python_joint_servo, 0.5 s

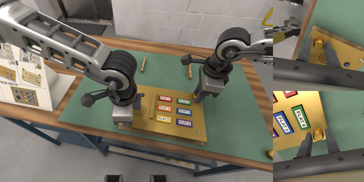R joints 98 56 -112 118 -94 74 167, 380 -223 65, 0 0 -100, 97 -25 0, 31. L joints 100 18 -113 123 -93 68 -167, 294 33 64, 0 0 -100, 100 0 0, 31. Torso joints 424. Base. Head 0 53. Camera 114 0 449, 60 0 -80, 0 -100 0
right.servo_j([1.703, 0.971, -1.960, 2.059, -1.639, 1.288, 2.910])
right.gripper.move(0.031)
left.servo_j([1.751, 0.319, -1.978, 2.144, -1.615, 1.182, -2.911])
left.gripper.move(0.031)
torso.move(0.424)
base.move(0.000, 0.000, 0.000)
head.move(0.001, 0.930)

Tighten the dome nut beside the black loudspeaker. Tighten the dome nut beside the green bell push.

right.servo_j([1.720, 0.968, -1.976, 2.059, -1.630, 1.281, 2.032])
left.servo_j([1.746, 0.321, -1.970, 2.145, -1.618, 1.192, -2.024])
torso.move(0.423)
